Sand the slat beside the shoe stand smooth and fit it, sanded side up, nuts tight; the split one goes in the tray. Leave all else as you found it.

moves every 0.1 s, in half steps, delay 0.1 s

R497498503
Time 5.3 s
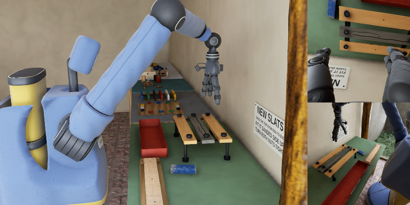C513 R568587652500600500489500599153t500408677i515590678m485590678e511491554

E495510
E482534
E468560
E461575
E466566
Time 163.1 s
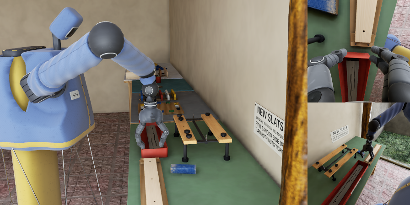C513 R494638631500600501400500494066t500455676i515543678m485543678e457511538

R498502385e414524423
R498502387e413526428
R500502385e414526435
R500500385e415526441
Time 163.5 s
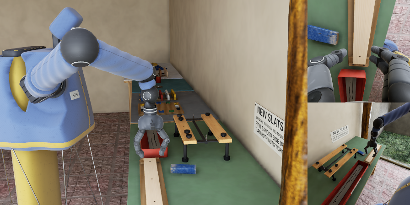C513 R493639606500600501400500494066t500455676i515543678m485543678e438515521

R498502389e418528447
R499502395e425528454
R498500417e441522466
R500498443
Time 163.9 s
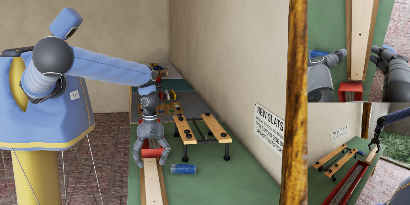C513 R493640583500600501400500494066t500455676i515543678m485543678e420521510

R500498472
hold
hold
R499498504
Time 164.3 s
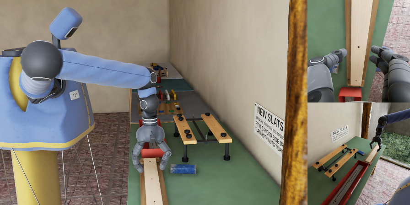C513 R493640574500600500400500494066t500455676i515543678m485543678e415522507

Rt500501500i500499500m500499500
R498510502500502498500t500503500i500498500m500498500
R498524502t500501500i500499500m500499500
R498532502498502500500
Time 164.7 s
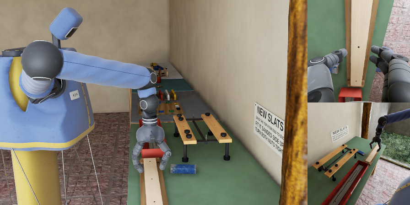C513 R493641574500600500400500494065t500456676i515543678m485543678e415523507

R498530502
R498526502
R496526503
R498524502e504512497
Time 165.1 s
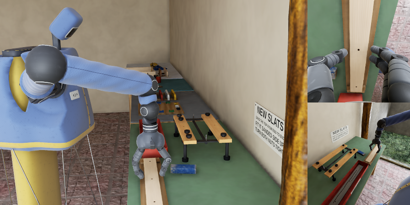C513 R493648574500600499400500495064t500456676i515542678m485542678e418526507

R498522502e501512496
R498514502e499510496
R498504502t500502500i500498500m500498500e497508496
Rt500511500i500489500m500489500e495502497
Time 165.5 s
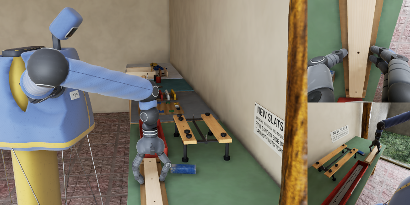C513 R493653574500600499400500495064t500456676i515542678m485542678e419528507

Rt500505500i500497500m500496500
Rt500514497i500490498m500489498
Rt500523493i500484496m500484496
Rt500528491i500479495m500480495
Ri500480495
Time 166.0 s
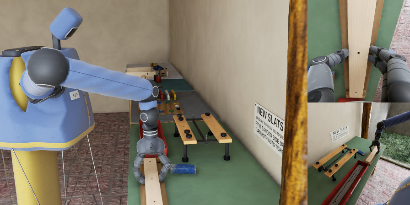C513 R493653574500600499400500495053t500462676i515537677m485537677e419528507

Rt500529491i500477495m500478495
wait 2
R498490502
R498482502
R498472502
R498462502
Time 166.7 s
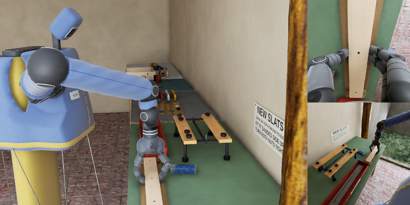C513 R493652574500600499400500495052t500462676i515536678m485536678e419527507

R503448510
R509440521502500500500
R522434543e523462523
R536434566e550452539
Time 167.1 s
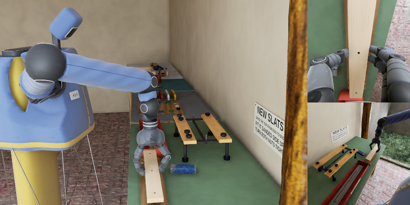C513 R494643576501600500400501495052t500462676i515536678m485536678e418524508

R548436584e568450551
R551444592e575460556
R551446592e573462558
R551446590e569464559
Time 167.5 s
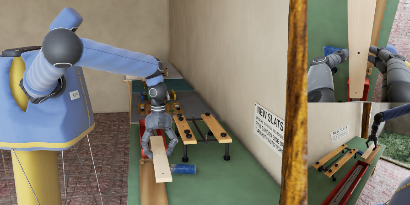C513 R503631592500600500400500495052t500462676i515536678m485536678e431513518

R549446592e568466563
R551448592e566468567
R552456596e567472571
R554468597e569480573
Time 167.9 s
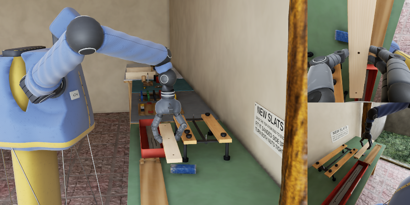C513 R514620610500600500400500495052t500462676i515536678m485536678e445504532

R557482601e574490576
R557492601e574496578
R555496601500500500500e572500581
R555496601e568502583
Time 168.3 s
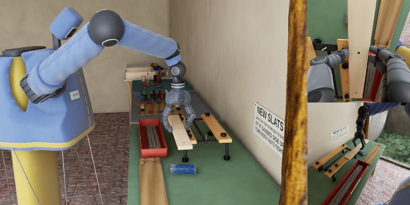C513 R527616630500600500400500495052t500462676i515536678m485536678e461500549

R557496601e565504586
R557496603e561506586
R557496603e557508587
R557496601e555510591
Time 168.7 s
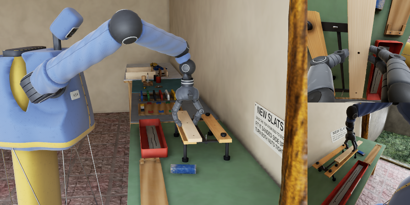C513 R539616651499600500400499495052t500462676i515536678m485536678e475500568

R555498599e552512596
R552498596e545514591
R544502581e535514576
R533506560502500498500e526514557
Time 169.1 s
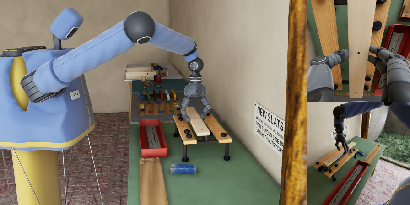C513 R551617671499600499400499495052t500462676i515536678m485536678e486502589

R517516534
R506522515
R501518504
R498506502
